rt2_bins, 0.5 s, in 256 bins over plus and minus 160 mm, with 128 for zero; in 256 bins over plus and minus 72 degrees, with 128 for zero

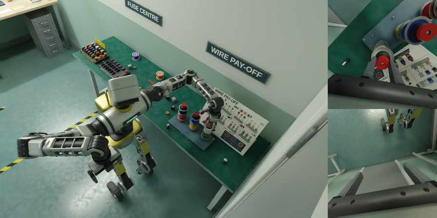R 296 -274 437, 0 0 -100, 0 100 0, 110. L 361 444 180, 0 0 -100, -63 77 0, 33. Base. Camera 712 -396 1315, -44 47 -77, 70 72 4

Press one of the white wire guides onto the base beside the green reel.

0 128 128 128 128 128 128 0 129 128 138 127 129 130 144 128 128 128
